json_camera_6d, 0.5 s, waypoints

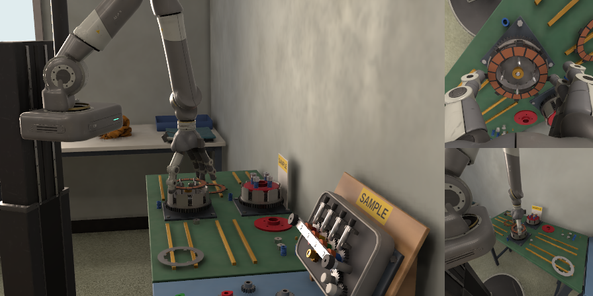R -113 109 1752, 1 97 22, 59 -19 79, 133, tips 0 -82 176, 30 95 176, 0 75 178, -30 98 175. Base. Camera 594, -1 -98 -22
{"arm": {"position": [-0.113, 0.109, 1.752], "rotation": [-0.809, -0.120, 0.575, 0.588, -0.188, 0.787], "gripper": 0.133, "thumb": [0.000, -0.082, 0.176], "index": [0.030, 0.095, 0.176], "middle": [0.000, 0.075, 0.178], "ring": [-0.030, 0.098, 0.175]}, "base": [0.000, 0.000, 0.000]}

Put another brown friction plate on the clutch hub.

{"arm": {"position": [-0.113, 0.126, 1.756], "rotation": [-0.809, -0.131, 0.573, 0.588, -0.191, 0.786], "gripper": 0.119, "thumb": [0.000, -0.075, 0.177], "index": [0.030, 0.095, 0.176], "middle": [0.000, 0.065, 0.179], "ring": [-0.030, 0.097, 0.176]}, "base": [0.000, 0.000, 0.000]}
